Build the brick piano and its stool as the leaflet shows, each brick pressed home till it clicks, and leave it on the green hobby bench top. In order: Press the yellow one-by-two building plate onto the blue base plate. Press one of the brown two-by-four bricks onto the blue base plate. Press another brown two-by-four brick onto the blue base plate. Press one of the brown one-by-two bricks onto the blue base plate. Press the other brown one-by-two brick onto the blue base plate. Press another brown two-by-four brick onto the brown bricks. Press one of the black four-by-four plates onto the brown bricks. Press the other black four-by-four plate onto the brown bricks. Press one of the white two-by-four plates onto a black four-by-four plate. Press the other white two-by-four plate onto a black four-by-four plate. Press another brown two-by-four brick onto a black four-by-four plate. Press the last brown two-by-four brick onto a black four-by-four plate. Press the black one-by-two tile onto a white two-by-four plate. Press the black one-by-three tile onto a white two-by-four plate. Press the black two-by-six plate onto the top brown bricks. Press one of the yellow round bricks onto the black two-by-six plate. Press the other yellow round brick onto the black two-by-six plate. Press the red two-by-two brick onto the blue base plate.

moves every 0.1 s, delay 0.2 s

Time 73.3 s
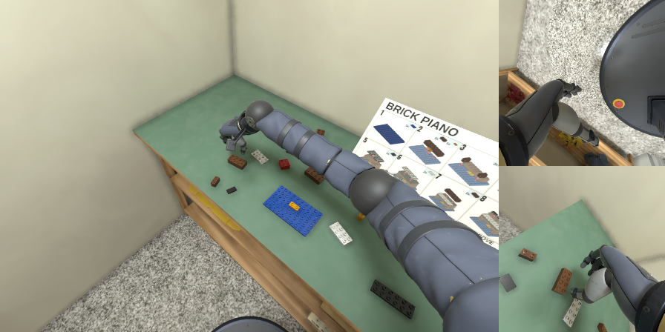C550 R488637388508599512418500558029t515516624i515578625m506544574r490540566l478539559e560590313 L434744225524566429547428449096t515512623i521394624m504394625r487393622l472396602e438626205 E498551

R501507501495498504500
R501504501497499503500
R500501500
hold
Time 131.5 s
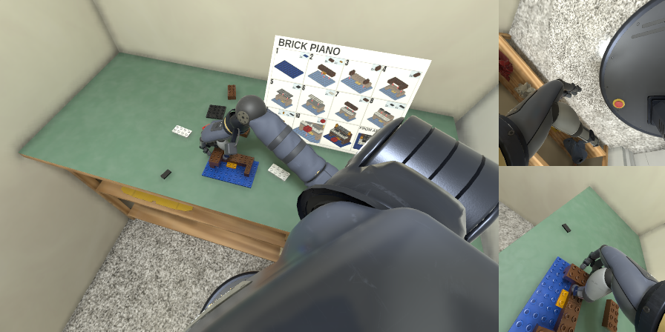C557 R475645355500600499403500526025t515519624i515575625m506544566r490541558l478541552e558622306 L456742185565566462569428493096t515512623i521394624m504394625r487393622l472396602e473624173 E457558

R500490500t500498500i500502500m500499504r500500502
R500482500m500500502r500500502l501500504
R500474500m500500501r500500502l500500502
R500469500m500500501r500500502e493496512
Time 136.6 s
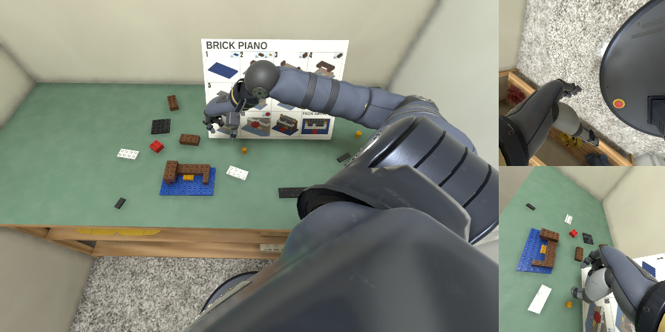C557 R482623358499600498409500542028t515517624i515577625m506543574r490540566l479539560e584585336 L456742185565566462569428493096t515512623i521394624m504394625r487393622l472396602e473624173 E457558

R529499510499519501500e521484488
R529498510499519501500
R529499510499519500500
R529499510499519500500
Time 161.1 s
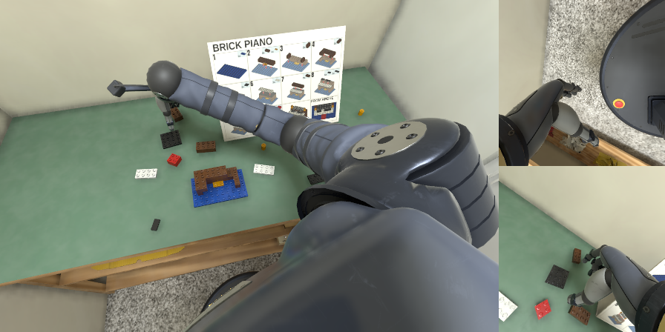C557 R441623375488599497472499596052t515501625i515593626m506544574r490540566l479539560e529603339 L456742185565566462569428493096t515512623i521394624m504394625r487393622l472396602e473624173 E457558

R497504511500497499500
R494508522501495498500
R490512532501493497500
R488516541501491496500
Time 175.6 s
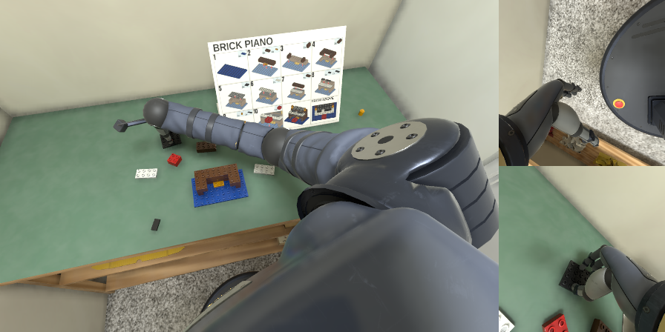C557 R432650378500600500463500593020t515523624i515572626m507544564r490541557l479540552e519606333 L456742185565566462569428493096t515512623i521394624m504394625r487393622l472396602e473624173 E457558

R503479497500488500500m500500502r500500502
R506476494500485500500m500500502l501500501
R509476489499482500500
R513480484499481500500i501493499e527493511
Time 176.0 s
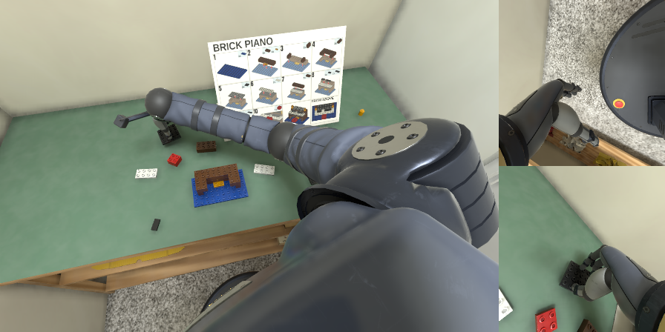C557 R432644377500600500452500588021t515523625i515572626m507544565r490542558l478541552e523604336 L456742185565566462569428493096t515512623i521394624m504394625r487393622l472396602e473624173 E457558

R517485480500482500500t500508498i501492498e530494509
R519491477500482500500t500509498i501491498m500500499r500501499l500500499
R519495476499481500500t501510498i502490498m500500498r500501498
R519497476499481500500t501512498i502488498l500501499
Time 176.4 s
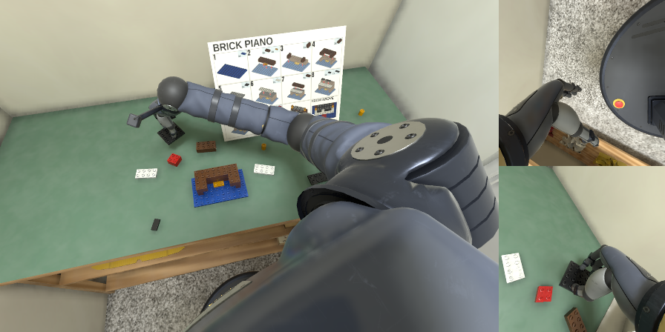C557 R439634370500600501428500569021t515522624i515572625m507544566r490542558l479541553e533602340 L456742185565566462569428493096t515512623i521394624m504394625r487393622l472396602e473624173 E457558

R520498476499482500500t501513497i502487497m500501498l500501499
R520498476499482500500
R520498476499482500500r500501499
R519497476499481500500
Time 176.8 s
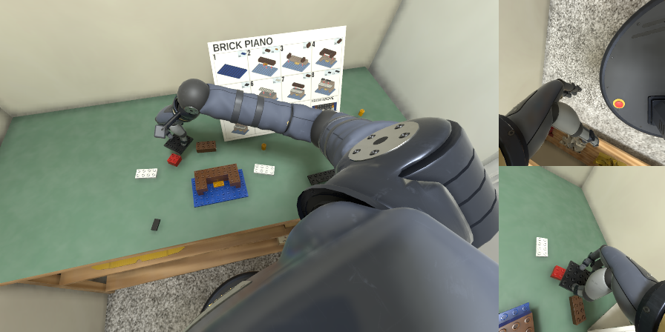C557 R447633359500600500412500547021t515522624i515572626m507545563r490543557l478542551e546600341 L456742185565566462569428493096t515512623i521394624m504394625r487393622l472396602e473624173 E457558

R519497477499481500500
R519498477499482500500
R520498476500482500500
R520499476500481500500
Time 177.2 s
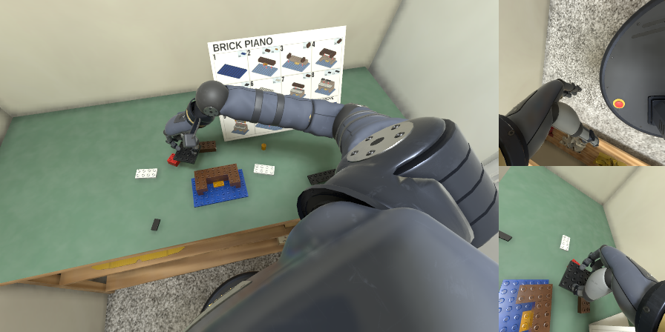C557 R456632349500600500402500521021t515522624i515572625m507545563r490543556l478542551e557596342 L456742185565566462569428493096t515512623i521394624m504394625r487393622l472396602e473624173 E457558

R519500476499482500500
R517502478499483500500
R515505482499485500500
R510509488500488500500t501511498i501489498
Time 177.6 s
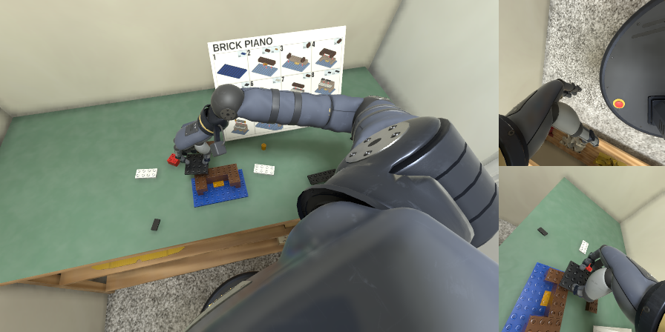C557 R464632339500600500400500494021t515522624i515572625m507545563r490543556l478542551e566591342 L456742185565566462569428493096t515512623i521394624m504394625r487393622l472396602e472624173 E457558

R506512493500491500500t501510498i501490498
R502512497t500506499i500494499r500499500
R500508500499499500500m500499502r500499501l500499501
R500505500r500499502
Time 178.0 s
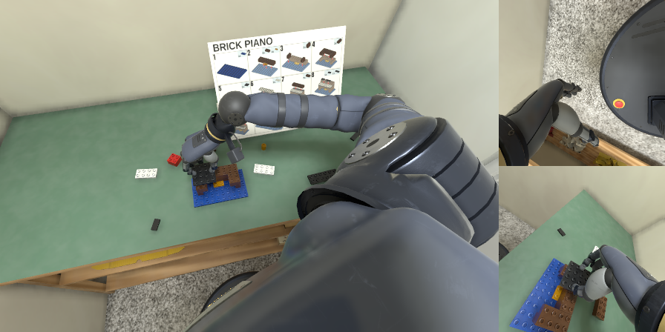C557 R468636334500600500403500478021t515522624i515572625m507545563r490543556l478542551e571589342 L456742185565566462569428493096t515512623i521394624m504394625r487393622l472396602e473624173 E457558

Rm500499502l501499502
hold
hold
R500501500498500499500
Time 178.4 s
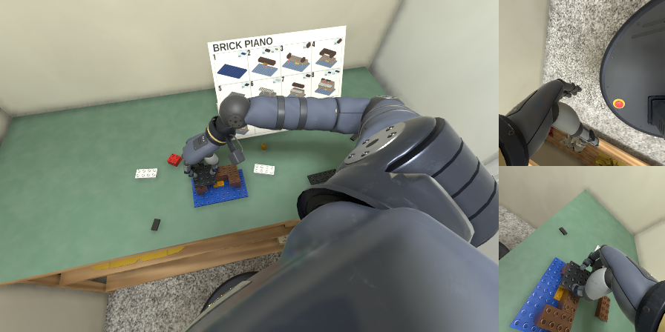C557 R468637334500600499403499477021t515522624i515572625m507544565r490542558l478541552e571590341 L456742185565566462569428493096t515512623i521394624m504394625r487393622l472396602e473624173 E457558

R501502500497499498500
R501502500496499498500
R501502501496500498500
R501502500497500499500
R500503500
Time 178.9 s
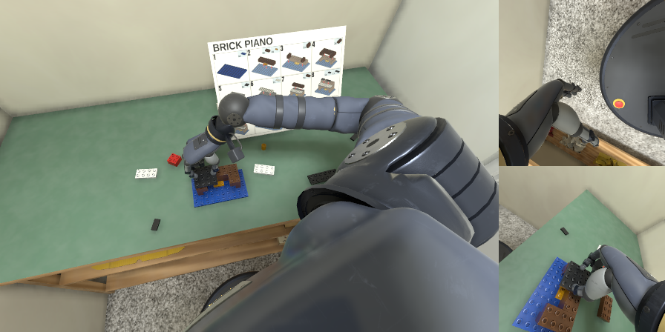C557 R469638334501600496403501477021t515522624i515572625m507544565r490542558l479541553e570590342 L456742185565566462569428493096t515512623i521394624m504394625r487393622l472396602e473624173 E457558

R500503500
R500503500
Rt501508499i501493499m500500501
Rt501509498i501492498m500501500
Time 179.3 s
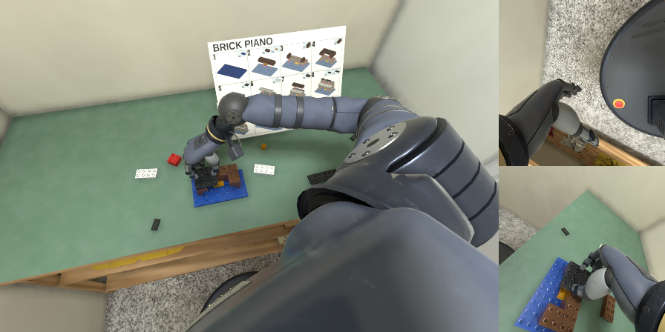C557 R469639334503600492403501477021t515522624i515571625m507544565r490542558l479541553e569590342 L456742185565566462569428493096t515512623i521394624m504394625r487393622l472396602e472624173 E457558

Rt501510498i502491498m500501499r499500499l500501499
Rt501512498i502490498m500500498r499501498l500501498
Rt501513497i502488497m500500498
R501506499500500499500
R501510499500500498500r500500499
R502513500500500497500m500500499
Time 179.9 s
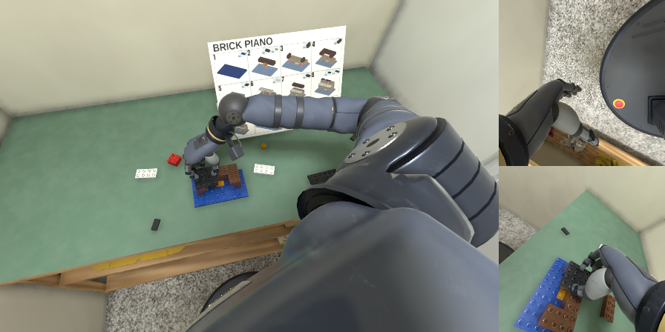C557 R469639334503600492403501477021t515522624i515572625m507545564r489543557l478542551e569590342 L456742185565566462569428493096t515512623i521394624m504394625r487393622l472396602e472624173 E457558

R502517500500500497500
R503519500500500497500
R504522500500499496500
R504522500
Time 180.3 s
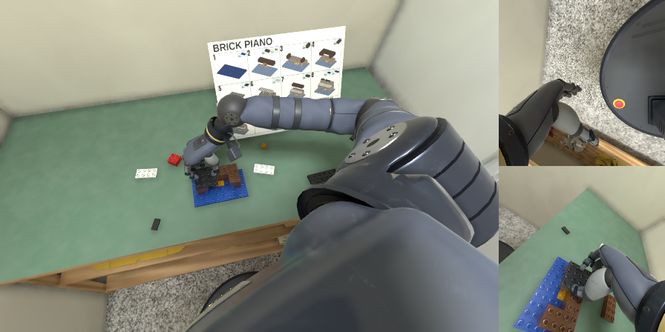C557 R468640335504600493403502477022t515520624i515570624m507545563r490543556l478542551e568591342 L456742186565566463569428493096t515512623i521394624m504394625r487393622l472396602e472624174 E457558

hold
R506521500500500497500
hold
hold
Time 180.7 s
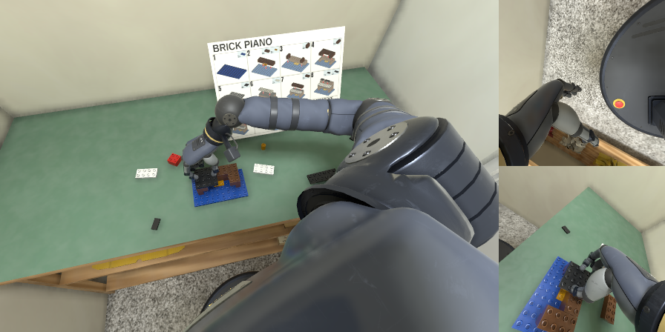C557 R468641335504600494403503477023t515519624i515570624m507545563r490543556l478542551e567592343 L456742186565566463569428493096t515512623i521394624m504394625r487393622l472396602e472624174 E457558

R504516500499500498500
R503511500499500499500i501490499
R501506500499500500500t501511499i501495500m500500503r500499502l500499501
R500501500499500501500t500502500i500503501m500499506r500499504l501498505
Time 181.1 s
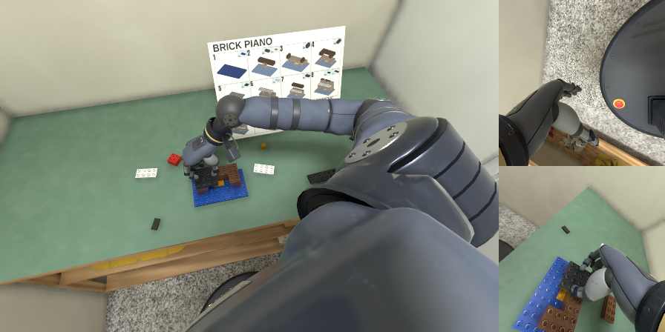C557 R468641335504600494403503477023t515519624i515570624m507545563r490543556l478542551e567592342 L456742186565566463569428493096t515512623i521394624m504394625r487393622l472396602e472624174 E457558

R499500500t500495500i500509501m500499510r501497507
Rt499493500i499510501m500499508r500498507l501499506
Rt499493500i499509500m500500505
Rt499494500i500503500r500500502l500500502
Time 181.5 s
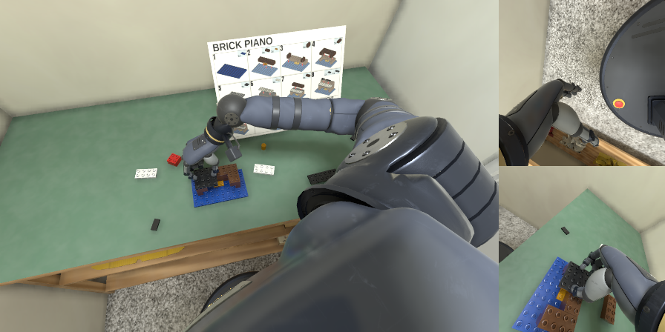C557 R468640334503600493403501477026t516518624i515575625m507543571r490540562l479540556e568591341 L456742185565566462569428493096t515512623i521394624m504394625r487393622l472396602e473624173 E457558

Rr500500501l500500501
Rt500499500i500499500
R500499500t500503500i500497500
R500495500t501506500i501496500
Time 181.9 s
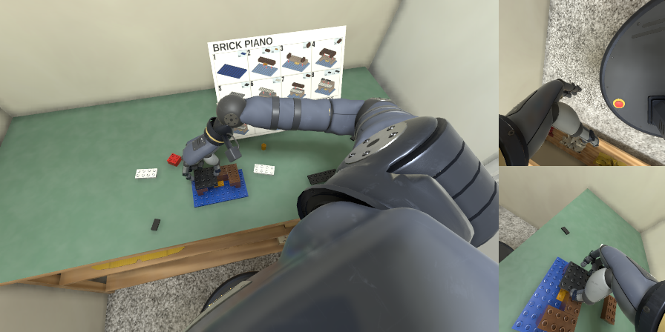C557 R468640334503600493403501477035t514512624i515581625m507544574r490540565l479539559e568591341 L456742185565566462569428493096t515512623i521394624m504394625r487393622l472396602e473624173 E457558

R501488500500501501500t500503500i500498500
R505479500500504501500t500504500i500496500
R511472501500506500500t500500501i499500500
R524474503501508500500t500499500i500501500
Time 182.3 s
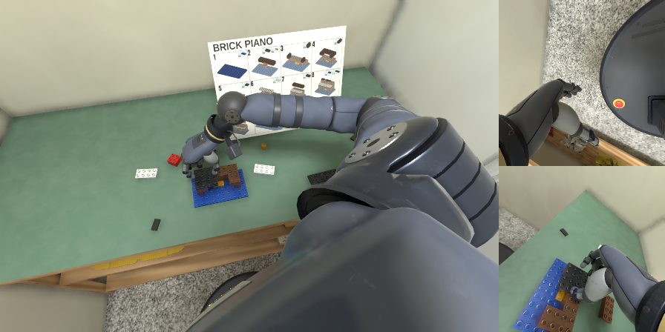C557 R468638334503600493403501477030t515516624i515577625m507544574r490540566l479539559e569590342 L456742185565566462569428493096t515512623i521394624m504394625r487393622l472396602e473624173 E457558

R537482505501509500500t500499500
R548491507500510500500
R553497508500510500500
R554500507500510500500
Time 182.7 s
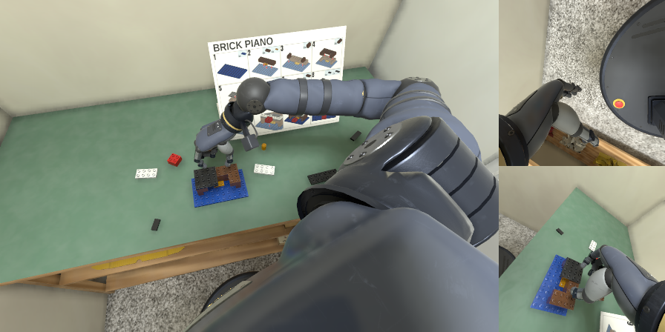C557 R480627336501600494400501490030t515516625i515578625m507544574r490540566l479539559e580579342 L456742185565566462569428493096t515512623i521394624m504394625r487393622l472396602e473624173 E457558

R554501507500510500500
R554501507500510500500e504408488
R552500507501510500500
R544499508501509500500e497451485
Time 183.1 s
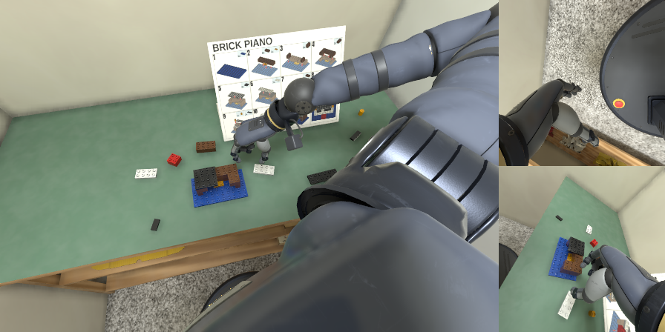C557 R500627339500600494400500504030t515516625i515578625m507544574r490540566l479539559e595542338 L456742185565566462569428493096t515512623i521394624m504394625r487393622l472396602e472624173 E457558

R535500506500507499500e506476483
R530500506501506499500e519496476
R530500505501506500500e527506469
R534500505500506500500e528507465
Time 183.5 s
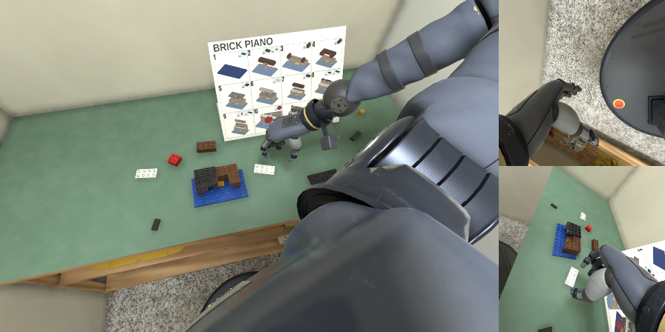C557 R521627342500600495402501518030t515516625i515578625m507544574r490540566l479539559e596520331 L456742185565566462569428493096t515512623i521394624m504394625r487393622l472396602e473624173 E457558

R538501504500507500500e526507462
R542500505500508499500e525507458
R548500506500509499500e524508452
R552501507501510500500e520509452
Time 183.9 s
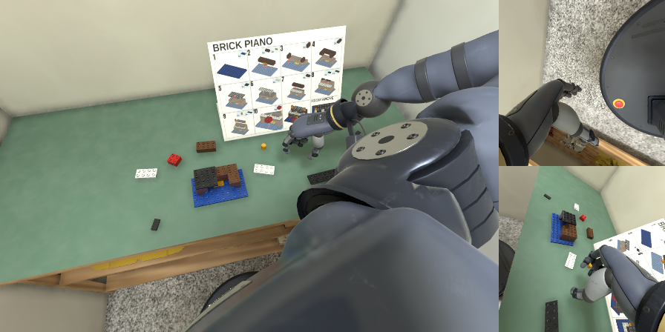C557 R536627345499600496404500528030t515516625i515578625m507544574r490540566l479539559e607522317 L456742185565566462569428493096t515512623i521394624m504394625r487393622l472396602e473624173 E457558

R554501507501510500500
R555500507500510499500
R554500508500510499500
R554501508501511499500
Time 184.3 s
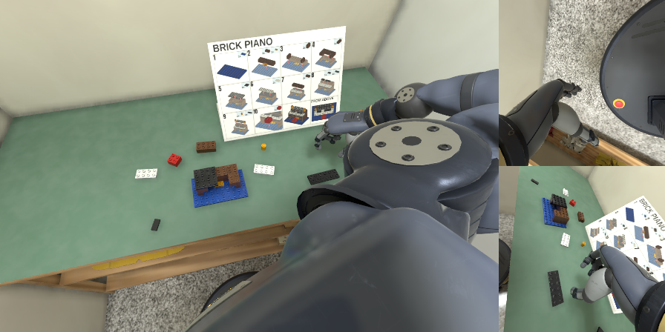C557 R559628348498600497409500542030t515516625i515578625m507544574r490540566l479539559e616527296 L456742185565566462569428493096t515512623i521394624m504394625r487393622l472396602e472624173 E457558

R554501508501511499500
R555500508500511500500
R555500508500510500500e502510484
R554500508500510499500e501508490
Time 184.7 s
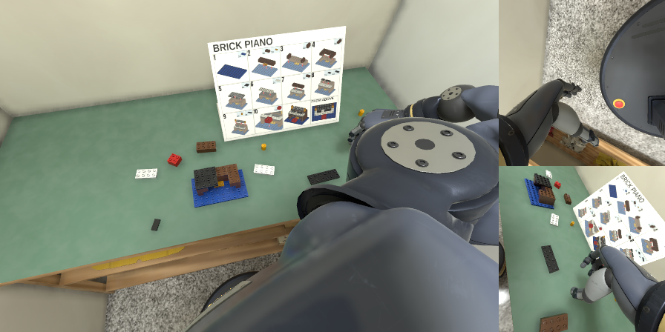C557 R582628352498600498417500556030t515516625i515578625m507544574r490540566l479539559e619532282 L456742185565566462569428493096t515512623i521394624m504394625r487393622l472396602e472624173 E457558

R554500508501511499500e501509493
R553501508501511499500
R551505507500510499500
R543512506500509499500
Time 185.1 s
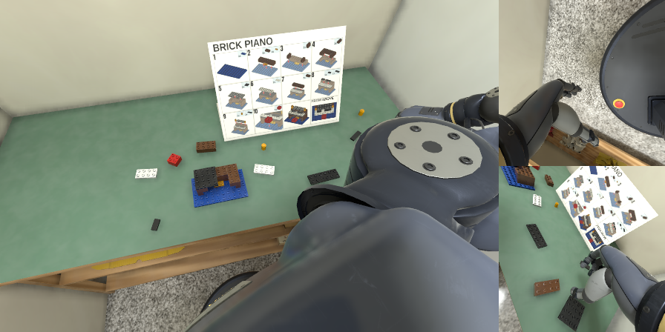C557 R606628355498600499427499568030t515516625i515578625m507544574r490540566l479539559e620537276 L456742185565566462569428493096t515512623i521394624m504394625r487393622l472396602e473624173 E457558

R532522505501508499500
R519528503501507499500
R508528501500504499500
R502523500500502499500
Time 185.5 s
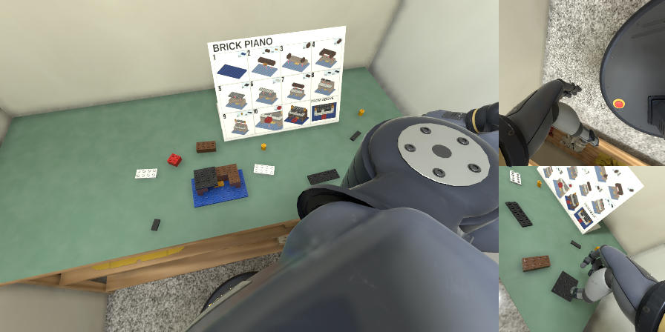C557 R622635358499600500437499577030t515516625i515578625m507544574r490540566l479539559e621545277 L456742185565566462569428493096t515512623i521394624m504394625r487393622l472396602e472624173 E457558

R500516500
R499509500e500503504
hold
R500501500
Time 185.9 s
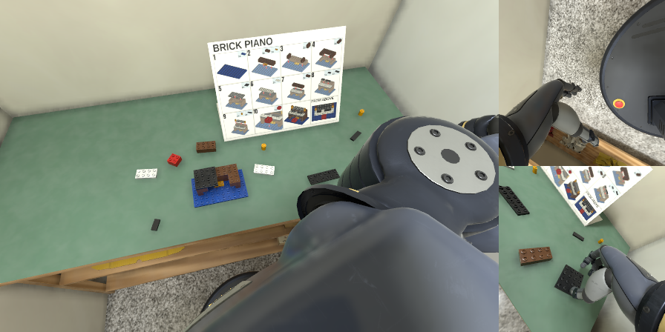C557 R623644358499600500439500579030t515516625i515578625m507544574r490540566l479539559e621552278 L456742185565566462569428493096t515512623i521394624m504394625r487393622l472396602e472624173 E457558

hold
hold
R501505500
R501510500500500499500
R501514501
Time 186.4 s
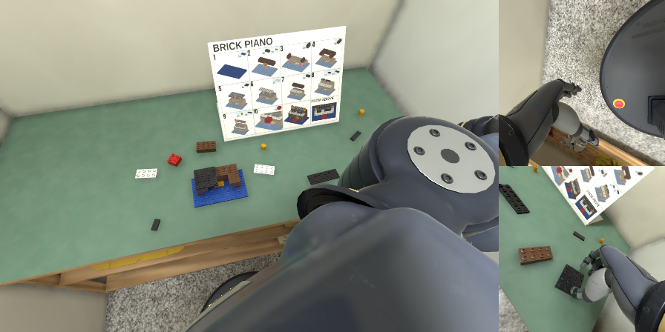C557 R623644358499600500439500579030t515516625i515578625m507544574r490540566l479539559e621552279 L456742185565566462569428493096t515512623i521394624m504394625r487393622l472396602e472624173 E457558

R500516501
R500513500e498514498
R500507499t500505500i500496500e499511498
R500503499i500495500e499507497
